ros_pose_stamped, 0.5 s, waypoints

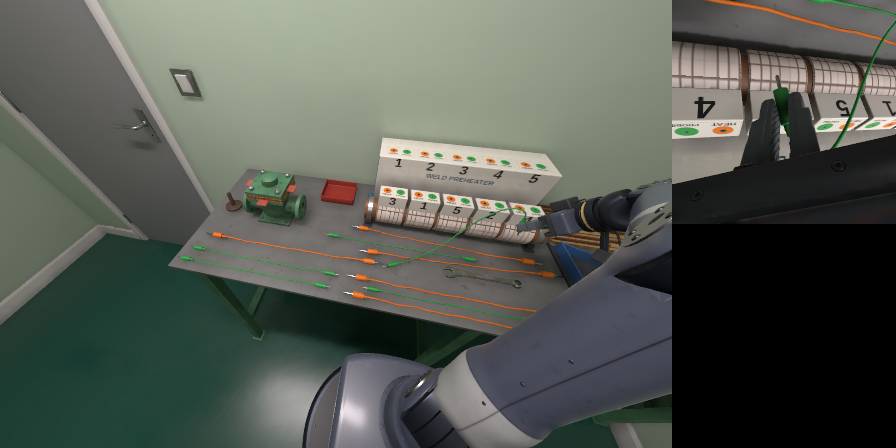R 490 -228 1023, 47 30 -83, -53 85 1, 11. Base. Head 12 48. Camera 18 169 1453, 65 14 -74, 21 -98 0
pose: {position: {x: 0.4899, y: -0.2278, z: 1.0226}, orientation: {x: -0.263, y: 0.919, z: 0.083, w: 0.280}}
gripper: {position: 0.0108}
base: {forward: 0.0000, left: 0.0000, turn_left: 0.000}
head: {pan: 0.209, tilt: 0.838}

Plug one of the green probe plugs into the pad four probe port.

pose: {position: {x: 0.5775, y: -0.2981, z: 1.0605}, orientation: {x: -0.027, y: 0.907, z: 0.015, w: 0.420}}
gripper: {position: 0.0000}
base: {forward: 0.0001, left: 0.0000, turn_left: 0.000}
